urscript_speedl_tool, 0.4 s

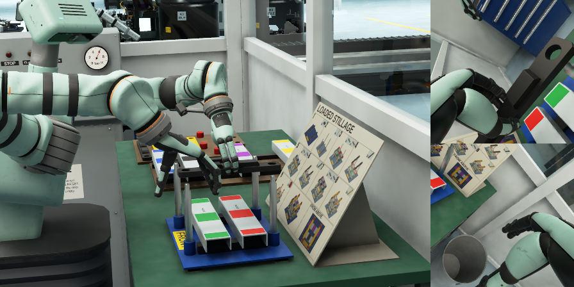R -64 404 1202, -1 100 0, 99 1 17, 81, tips 13 -10 103, 18 89 104, 3 90 105. L 13 444 1471, 16 99 3, -20 1 98, 25, tips 13 -21 105, 18 -58 105, 3 -58 105. Base. Camera 648, -1 26 97, 100 3 0

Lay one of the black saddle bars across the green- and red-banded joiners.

speedl(in_tool([-0.001, 0.000, 0.000, 0.00, 0.00, 0.00]), a=5) # right
rq_move(0) # right
set_thumb([0.000, 0.000, 0.000]) # right
set_index([0.000, 0.000, 0.000]) # right
set_middle([0.000, 0.000, 0.000]) # right
speedl(in_tool([0.008, -0.004, 0.049, -0.01, -0.06, 0.05]), a=5) # left
rq_move(222) # left
set_thumb([0.000, 0.000, 0.000]) # left
set_index([0.000, 0.000, 0.000]) # left
set_middle([0.000, 0.000, 0.000]) # left
set_base([0.000, 0.000, 0.000])
